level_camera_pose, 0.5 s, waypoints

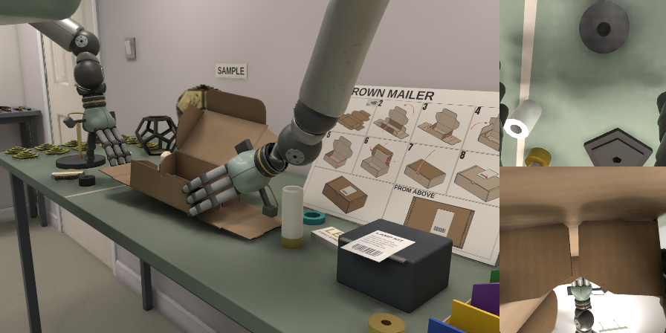R -69 263 883, -67 52 53, -62 0 -78, 126, tips 0 -81 141, 23 76 146, 0 67 145, -23 66 146. L -393 267 1181, 13 99 -9, -77 16 62, 126, tips 0 75 145, 23 -74 146, 0 -74 147, -23 -74 146. Base. Camera 322, 0 23 97, 100 0 0
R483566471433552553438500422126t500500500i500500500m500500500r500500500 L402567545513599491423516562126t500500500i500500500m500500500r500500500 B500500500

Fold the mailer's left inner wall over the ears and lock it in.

R483566471433552553438500422115t500511505m500491502r500488502 L402568545513599491423516562126m500501500
